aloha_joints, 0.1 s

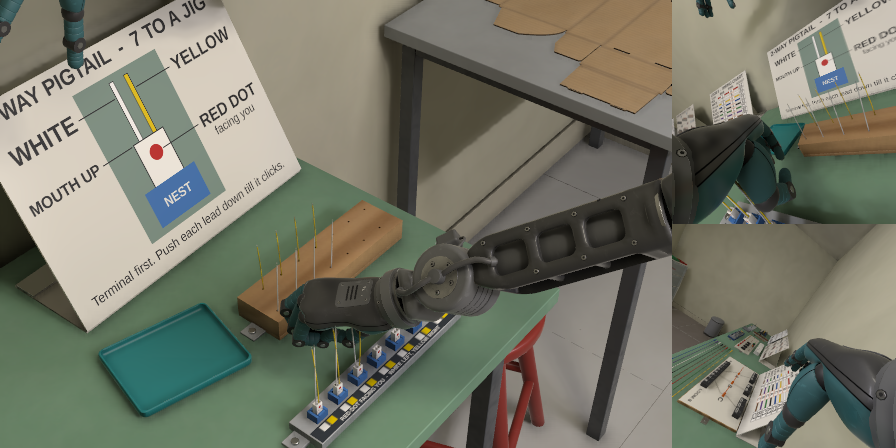R joints 8 7 -26 129 -8 -75 19, 519 -79 404, 41 7 -91, 90 15 41, 96, tips 15 -12 123, 21 106 124, 4 106 125, -13 107 122. L joints 4 51 -64 98 -19 -1 60, 324 124 44, 10 -32 -94, -68 67 -30, 6, tips 17 -32 106, 18 -62 108, 6 -43 74, -10 -40 66. Torso joints 544. Base. Camera 830 818 941, -47 -61 -64, -79 62 -1
[0.077, 0.889, -1.116, 1.718, -0.334, -0.016, 1.049, 0.06, 0.017, -0.032, 0.106, 0.018, -0.062, 0.108, 0.006, -0.043, 0.074, -0.010, -0.040, 0.066, 0.145, 0.131, -0.454, 2.258, -0.143, -1.309, 0.329, 1.00, 0.015, -0.012, 0.123, 0.021, 0.106, 0.124, 0.004, 0.106, 0.125, -0.013, 0.107, 0.122, 0.544, 0.000, 0.000, 0.000]

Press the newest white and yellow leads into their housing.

[-0.012, 0.831, -1.015, 1.640, -0.363, 0.093, 1.026, 0.06, 0.017, -0.032, 0.107, 0.018, -0.062, 0.108, 0.006, -0.043, 0.075, -0.010, -0.040, 0.065, 0.145, 0.131, -0.453, 2.264, -0.141, -1.316, 0.327, 1.00, 0.015, -0.012, 0.123, 0.021, 0.106, 0.124, 0.004, 0.106, 0.125, -0.013, 0.107, 0.122, 0.543, 0.000, 0.000, 0.000]
